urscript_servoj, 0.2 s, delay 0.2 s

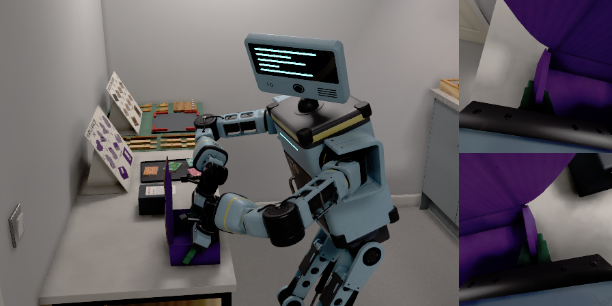R joints 101 27 -101 114 46 -85 103, 488 -100 35, 49 -10 -86, -19 -98 0, 9. L joints 100 38 -100 109 48 -65 72, 534 136 25, 49 -10 -87, -19 -98 1, 9. Torso joints 456. Base. Camera 761 1591 969, -23 -90 -37, -97 25 -1
servoj([1.7662, 0.4778, -1.7688, 1.9840, 0.8091, -1.4901, 1.8038]) # right
rq_move(234) # right
servoj([1.7521, 0.6652, -1.7528, 1.9054, 0.8397, -1.1338, 1.2579]) # left
rq_move(234) # left
set_torso([0.456])
set_base([0.000, 0.000, 0.0000])

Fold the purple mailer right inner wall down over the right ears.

servoj([1.7291, 0.4727, -1.7878, 1.9514, 0.7675, -1.4555, 1.7990]) # right
rq_move(238) # right
servoj([1.7329, 0.6652, -1.7617, 1.8888, 0.8087, -1.1116, 1.2667]) # left
rq_move(238) # left
set_torso([0.455])
set_base([0.000, 0.000, -0.0004])
